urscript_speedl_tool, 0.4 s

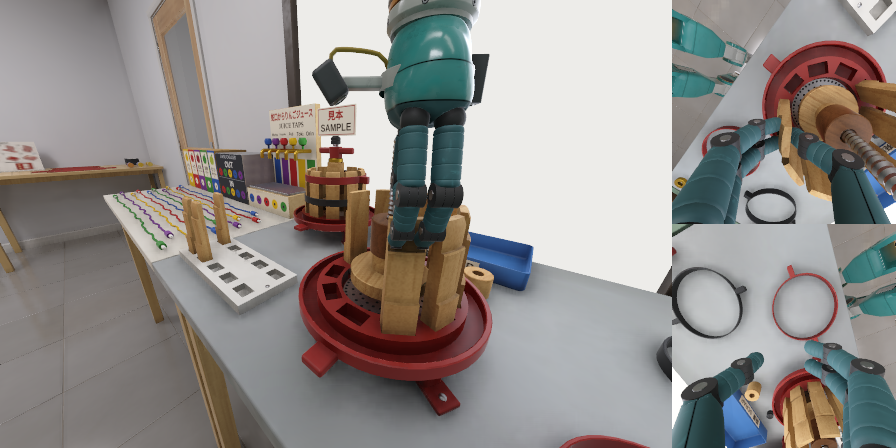R 254 39 90, 0 100 0, -88 0 -48, 44, tips 0 -31 145, 12 30 146, -12 30 147. L 66 74 192, 0 100 -3, 6 3 100, 4, tips 0 12 145, 12 -9 147, -12 -10 146. Base. Head 27 20. Camera 253, 0 34 94, 100 0 0

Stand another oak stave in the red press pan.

speedl(in_tool([0.000, 0.000, 0.000, 0.00, 0.00, 0.00]), a=5) # right
rq_move(164) # right
set_thumb([0.000, 0.000, 0.000]) # right
set_index([0.000, 0.000, 0.000]) # right
set_middle([0.000, 0.000, 0.000]) # right
speedl(in_tool([0.000, -0.002, 0.012, 0.00, 0.00, 0.00]), a=5) # left
rq_move(255) # left
set_thumb([0.000, 0.000, 0.000]) # left
set_index([0.000, 0.000, 0.000]) # left
set_middle([0.000, 0.000, 0.000]) # left
set_base([0.000, 0.000, 0.000])
set_head([0.00, 0.00])
